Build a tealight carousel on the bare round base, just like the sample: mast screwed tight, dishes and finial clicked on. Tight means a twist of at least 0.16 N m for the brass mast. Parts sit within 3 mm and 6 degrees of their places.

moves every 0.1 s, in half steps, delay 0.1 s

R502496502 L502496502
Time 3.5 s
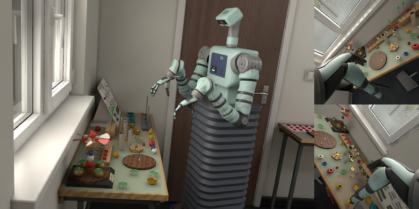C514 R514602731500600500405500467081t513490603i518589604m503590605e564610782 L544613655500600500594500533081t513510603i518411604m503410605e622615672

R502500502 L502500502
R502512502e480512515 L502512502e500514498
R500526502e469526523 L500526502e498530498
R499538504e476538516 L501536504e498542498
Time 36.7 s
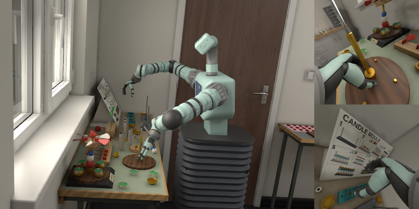C514 R462619791500600500425500566060t513503605i520576605m505576605e534569828 L493666638458591501502499600038t513486604i520435606m506436605e526601596

L501496506500418500500
L501496506500414500500
L501496504500416498500
L499496504502416498500
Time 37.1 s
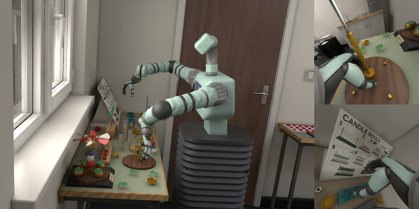C514 R461619791500600500425500566060t513503605i520576605m505576605e534569828 L493666639467591474438499578038t513485604i520435606m506436605e515594609

L499496504502416500500
L498496502500416500500
L496496501500414500500
L496498499502410500500
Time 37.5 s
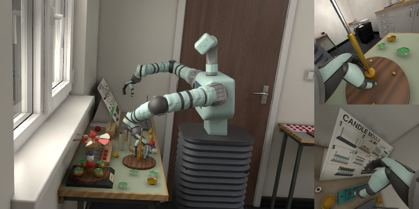C514 R461619791500600500425500566060t513503605i520576605m505576605e534569828 L493665640490591459403500524038t513485604i520435606m506436605e511590615

L496498499502410500500
L497498496502412500500
L497498496502420500500t500496500i500505500m500504500
L497498496500440500500t500495500i500506500m500505500
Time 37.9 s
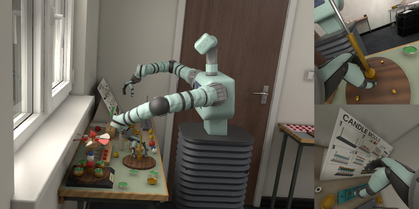C514 R461619791500600500425500566060t513503605i520576605m505576605e534569828 L492665640515591461407500463038t513485604i520435606m506436605e512591612

L499498496500462500500t500495500i500507500m500505500
L502496498500482500500t500496500i500507500m500505500
Lt500501500i500507500m500505500
L504498499i500507500m500505500
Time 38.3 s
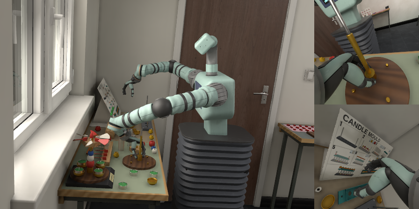C514 R462619791500600500425500566060t513503605i520576605m505576605e534569828 L492665640528591468424500435027t512481604i520443606m506441605e514591608

Li500502499m500505500
Lm500505500
Lt500499500i499502499m500501500
Lt501491498i499508498m500503498
L502498498500504500500t501485497i498511498m499506497
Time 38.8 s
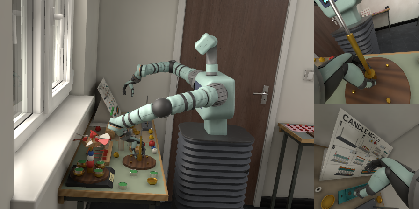C514 R462619791500600500425500566060t513503605i520576605m505576605e534569828 L492665640528591468424500435025t512483604i520446606m506446606e515591608

L502498500500518500500t502480495i498513496m499509496
L504496499500534502500t502484496i498511497m500507497
L506498499500554502500t501484496i498512496m500508497
L506498501500572500500t502483496
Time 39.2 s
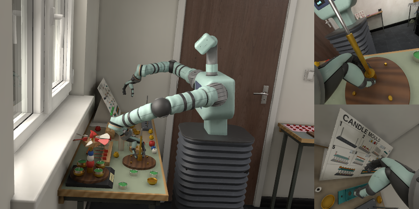C514 R462619791500600500425500566060t513503605i520576605m505576605e534569828 L492665640522591465416500446021t512481604i520447606m505447605e514591609

L506496499500580500500t501488497i498510497m500506498
L506498499500580500500t501486496m500506497
L508498499500580500500t501484496i498512496m500507497
L508496497500582502500t501482495i498513495m499508496
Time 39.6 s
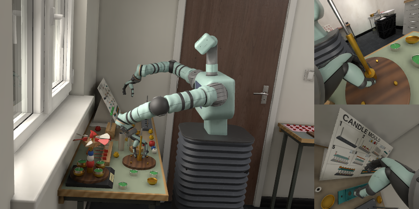C514 R462619791500600500425500566060t513503605i520576605m505576605e534569828 L493665640502591459400500494021t513481604i520447606m505447605e511591614

L506498497500582502500i498513496
L506498497500582500500
L506496497500582500500m500508497
L504498497500582500500
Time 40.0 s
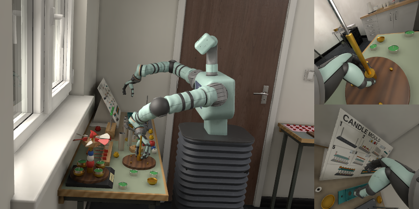C514 R462619791500600500425500566060t513503605i520576605m505576605e534569828 L493665639474591467420499561021t512480604i521447606m505447605e512592612

L503498495500580502500
L505498495500578502500e542536449
L503498495500572500500
L503498495500562500500
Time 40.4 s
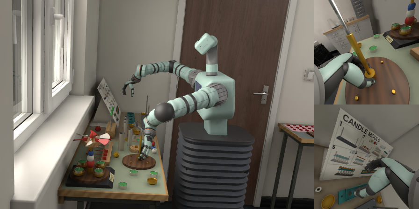C514 R461619791500600500425500566060t513503605i520576605m505576605e534569828 L493665639459591488471499596021t512480604i521447606m505447605e519597603

L504496497500554502500
L504498497500548502500
L504498497500540500500
L504496499500532500500
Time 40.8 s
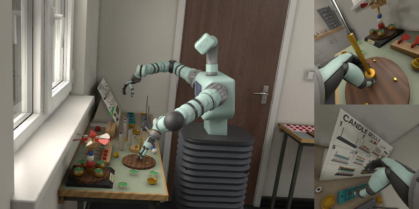C514 R461619791500600500425500566060t513503605i520576605m505576605e534569828 L493665639458591505509499600021t512480604i521447606m505447605e529602593

hold
hold
Lt501483496
L504498499500500500500t501492498i499506498m500504498
Lt500501500i500499500m500499500
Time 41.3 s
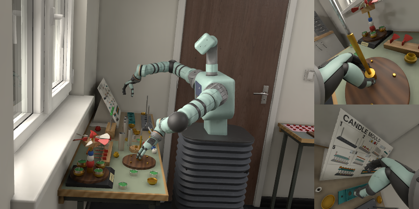C514 R461619791500600500425500566060t513503605i520576605m505576605e534569828 L493665639459590512528500596021t512481604i521447606m505447605e532601590

hold
Lt500501500i500499500m500498500
Lt500502500i500498500m500498500
Lt500503500i499497500m500497500
Lt500507500i500488499m500491500
Lt500504500i499491499
Lt500501500i499495499
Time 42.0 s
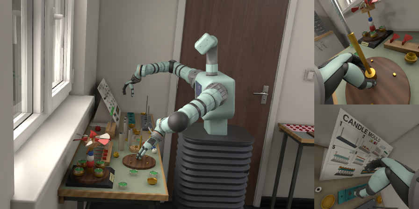C514 R462619791500600500425500566060t513503605i520576605m505576605e534569828 L493665639459591512528500596032t512485604i521441606m505442605e532601590

hold
Lt500498500
hold
L502496500500488500500
L502496502500470500500
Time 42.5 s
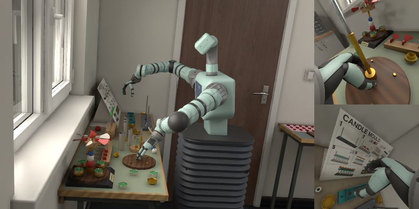C514 R461619791500600500425500566060t513503605i520576605m505576605e534569828 L493665639459591512527500596038t512486604i520436605m505436605e532601590

L503498504500454500500
L501498506500442500500e447490551
L501498508500430500500e432462566
L501496506500418500500e434454569
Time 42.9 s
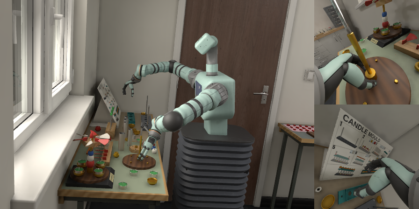C514 R462619791500600500425500566060t513503605i520576605m505576605e534569828 L493666639458591498495499600037t512485604i520436605m505436605e525602597

L501496506500412498500
L501496506500412498500
L499496504500412500500
L499496504502412500500
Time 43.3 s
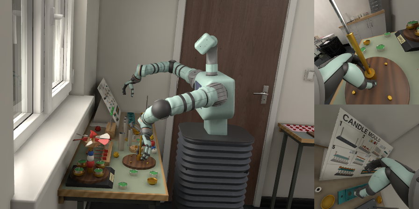C514 R461619791500600500425500566060t513503605i520576605m505576605e534569828 L493666639465591476442500582037t512485604i520436605m505436605e513593611

L498498502502410498500
L496498501502408500500
L496498501500406500500e505512493
L496496499500404500500
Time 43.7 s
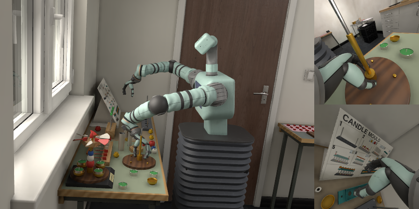C514 R461619791500600500425500566060t513503605i520576605m505576605e534569828 L493665640493591458401500516037t512485604i520436605m505436605e511590615

L495498497502406500500
L495498497502408500500m500501500
L499498494500424500500t500495500i500505500m500505500
L499498496500446502500
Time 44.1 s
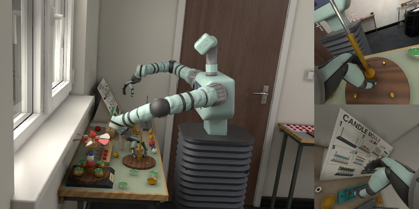C514 R461619791500600500425500566060t513503605i520576605m505576605e534569828 L492665640524591465416501445037t512485604i520436605m505436605e514592610

L502498498500468502500i500505500m500505500
Lt500496500i500505500m500505500
Lt500501500i500505500m500505500
Li500505500m500505500
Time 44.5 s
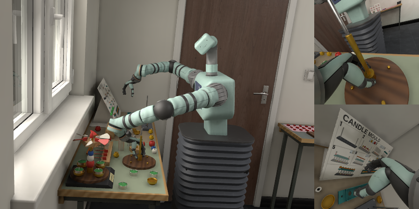C514 R462619791500600500425500566060t513503605i520576605m505576605e534569828 L492665640532591472434500425027t512481604i520442605m505442605e516593605

Li500505500m500505500
Li500506500m500501500
Lt501495499i500502499m500502499
Lt501488498i499504498m500505498
L502498498500510500500t502482496i499507497m500508496
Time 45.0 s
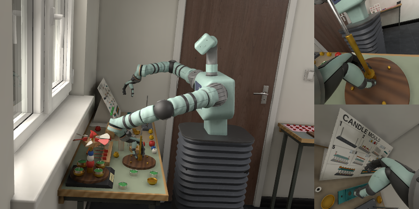C514 R462619791500600500425500566060t513503605i520576605m505576605e534569828 L492665640532591472434500425024t512483604i520447606m505446606e516593605

L504498499500528500500t501487497i499506498m500507497
L506496501500548500500t501487497i499507498
L506496501500568500500
L508498501500580500500
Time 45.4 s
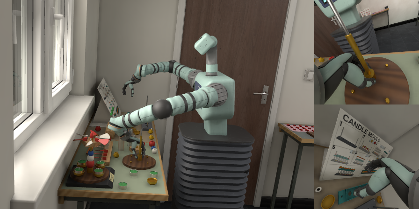C514 R461619791500600500425500566060t513503605i520576605m505576605e534569828 L492665640527591468423500436022t513481604i520446605m506446605e514593608

L508496501500584500500
L508496499500584500500
L508498499500584500500t500485497i499508498m499508498
L508498499500584500500t500483496i499509497m499508497
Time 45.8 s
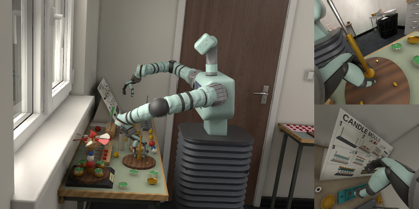C514 R461619791500600500425500566060t513503605i520576605m505576605e534569828 L493665640504591458400500491022t513481604i520446605m506446605e512593613

L508496497500584500500t500485496i499508497
L507498495500584500500t500483495i499509497
L507498495500584500500t500482495i498510497m500509497
L507498495500584500500
